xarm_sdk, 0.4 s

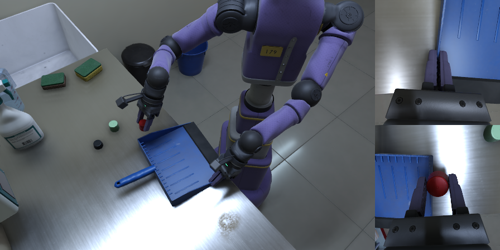R 303 -411 92, 30 -30 -91, -70 -71 0, 30. L 444 -167 23, 37 -50 -78, -80 -60 0, 3. Camera 831 -200 843, -58 -7 -81, -12 99 0
right.set_servo_cartesian([303.1, -410.7, 91.5, 179.9, -24.7, -44.6])
right.set_gripper_position(380)
left.set_servo_cartesian([444.2, -167.2, 23.3, 179.8, -38.5, -53.0])
left.set_gripper_position(32)

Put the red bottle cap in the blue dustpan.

right.set_servo_cartesian([354.9, -374.9, 55.6, 180.4, -24.8, -44.6])
right.set_gripper_position(0)
left.set_servo_cartesian([444.7, -167.1, 23.3, 179.8, -38.5, -53.0])
left.set_gripper_position(0)
